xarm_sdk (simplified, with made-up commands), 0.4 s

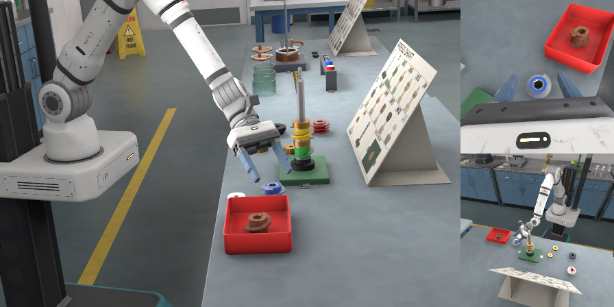R 661 -161 844, 55 -53 -65, -70 -72 0, 74. Camera 1006 -1502 1383, -29 90 -33, 96 29 -7
arm.set_servo_cartesian([661.1, -161.4, 844.3, -180.0, -49.7, -44.1])
arm.set_gripper_position(572)

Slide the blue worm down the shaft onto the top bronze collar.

arm.set_servo_cartesian([662.0, -160.5, 800.3, -180.0, -49.7, -44.0])
